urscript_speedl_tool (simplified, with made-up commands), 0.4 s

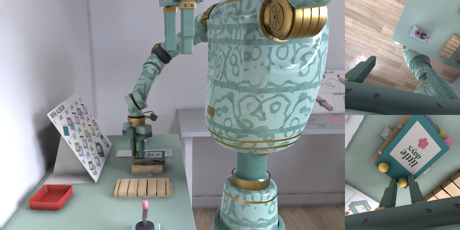R -141 468 1220, -1 100 0, 84 1 -54, 25. L 10 29 638, 0 100 0, -24 0 97, 110. Base. Camera 1321, 0 25 97, 100 1 0

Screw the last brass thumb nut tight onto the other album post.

right: speedl(in_tool([-0.001, -0.001, 0.001, -0.01, 0.00, -2.08]), a=5)
right: rq_move(197)
left: speedl(in_tool([0.000, 0.000, 0.000, 0.00, 0.00, 0.00]), a=5)
left: rq_move(0)
set_base([0.000, 0.000, 0.000])
